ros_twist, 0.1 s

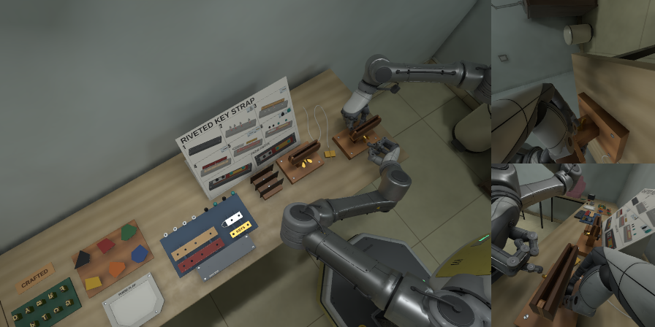R 623 -113 71, -38 -7 -92, 0 100 -8, 13, tips 15 28 134, 17 66 136, 7 49 67, -11 47 60. L 538 -103 80, 88 -1 -47, 10 98 18, 0, tips 23 -48 87, 18 -54 135, 7 -47 80, -11 -44 71. Base. Camera 386 540 1135, 30 -20 -93, -55 -84 0

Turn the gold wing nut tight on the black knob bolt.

right_twist: {linear: {x: -0.001, y: 0.005, z: 0.002}, angular: {x: 0.00, y: 0.00, z: 0.00}}
right_gripper: {position: 0.000}
right_thumb: {thumb_x: 0.000, thumb_y: 0.000, thumb_z: 0.000}
right_index: {index_x: 0.000, index_y: 0.000, index_z: 0.000}
right_middle: {middle_x: 0.000, middle_y: 0.000, middle_z: 0.000}
right_ring: {ring_x: 0.000, ring_y: 0.000, ring_z: 0.000}
left_twist: {linear: {x: 0.095, y: -0.019, z: 0.012}, angular: {x: 0.00, y: 0.00, z: 0.00}}
left_gripper: {position: 0.000}
left_thumb: {thumb_x: 0.000, thumb_y: 0.000, thumb_z: 0.000}
left_index: {index_x: 0.000, index_y: 0.000, index_z: 0.000}
left_middle: {middle_x: 0.000, middle_y: 0.000, middle_z: 0.000}
left_ring: {ring_x: 0.000, ring_y: 0.000, ring_z: 0.000}
cmd_vel: {linear: {x: 0.000, y: 0.000}, angular: {z: 0.00}}
